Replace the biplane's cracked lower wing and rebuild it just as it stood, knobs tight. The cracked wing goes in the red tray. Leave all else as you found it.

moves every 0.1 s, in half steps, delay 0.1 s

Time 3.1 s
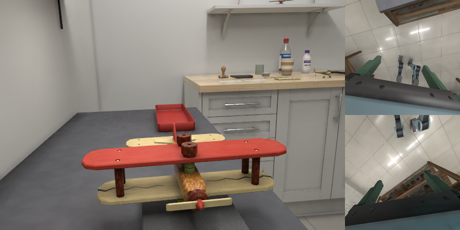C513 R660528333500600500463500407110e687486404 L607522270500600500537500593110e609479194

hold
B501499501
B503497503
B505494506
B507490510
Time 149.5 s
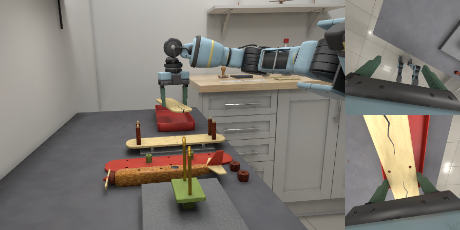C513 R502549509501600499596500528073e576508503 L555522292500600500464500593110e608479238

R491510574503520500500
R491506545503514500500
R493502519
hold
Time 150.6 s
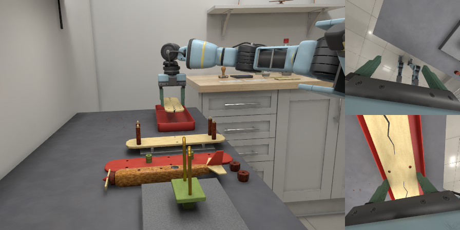C513 R500552530500600500600500509073e571505501 L555522292500600500464500593110e608479238

R500536500
R500552500500502500500
R500556500
R500548500
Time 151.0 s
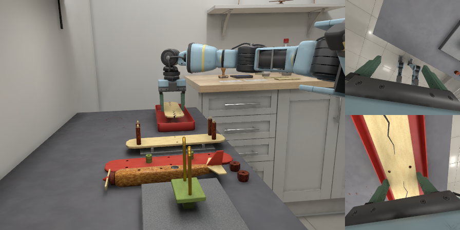C513 R500560530500600500600500508073e571506501 L555522292500600500464500593110e608479238

R500536500
R500518500
hold
hold
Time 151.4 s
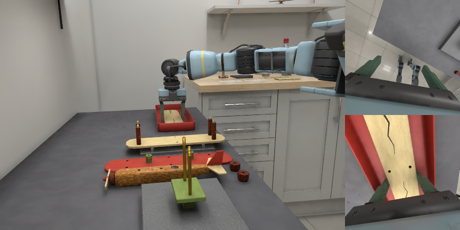C513 R500568530500600500600500508073e571507501 L555522292500600500464500593110e608479238

hold
hold
R500500500500500500510
R500500500500500500509
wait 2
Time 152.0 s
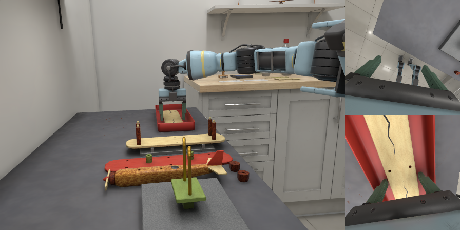C513 R500568530500600500600500508082e571507501 L555522292500600500464500593110e608479238

R500490500
R500472500
R500456500
R502450499
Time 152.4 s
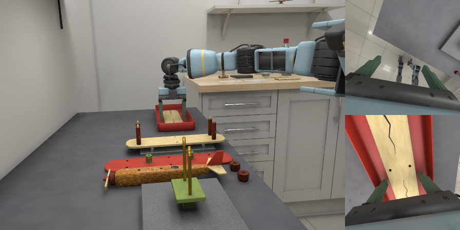C513 R500565530500600500600500508082e571506501 L555522292500600500464500593110e608479238

R501458486500492500500
R501476465500480500500
R500486439500466500500
R502486414500452500500
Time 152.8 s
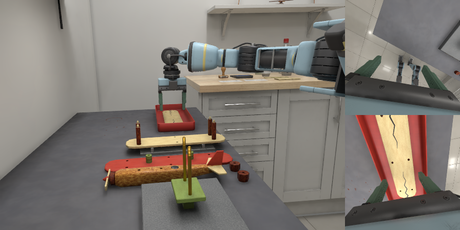C513 R500556528500600500599500512082e573506502 L555522292500600500464500593110e608479238

R501484395500442500508
R502482387500436500500
R504482383499434498500
R504482383499436498500e488502495
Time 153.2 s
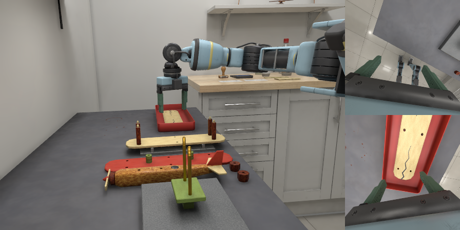C513 R500552505499600501584500554090e577506503 L555522292501600500464500593110e608479238

R501482380499434498500e478500493
R501482382500434500500e470494489
R501482382500434500500e464490486
R502482384499436498500
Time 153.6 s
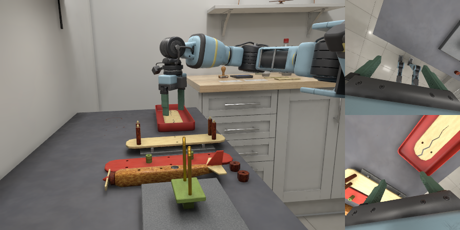C513 R501548479499600501547499588090e573505502 L555522292500600500464500593110e608479238

R502484390499438498500
R503486400499444498500
R501488422499458498500
R501492449500472500500
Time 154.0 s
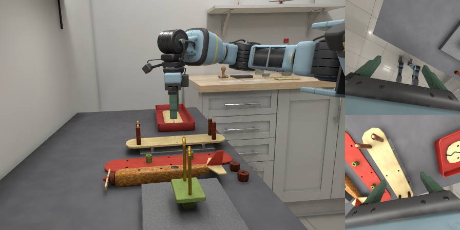C513 R501545454500600501502499600090e563503497 L555522292501600500464500593110e608479238

R502496472500484500500
R501498489
hold
hold
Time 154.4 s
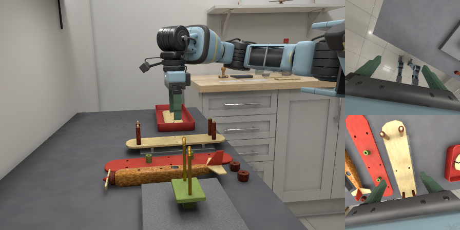C513 R501544447500600501488499599090e559503495 L555522292500600500464500593110e608479238

hold
hold
hold
R501500502
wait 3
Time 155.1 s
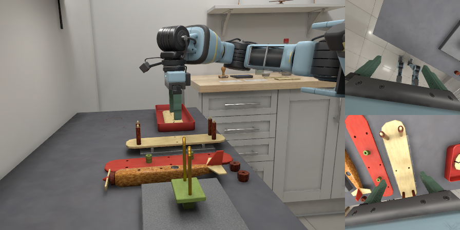C513 R502544447500600501488499599090e559503495 L555522292500600500464500593110e608479238

R500522500
R498544501
R500568503
R501582502
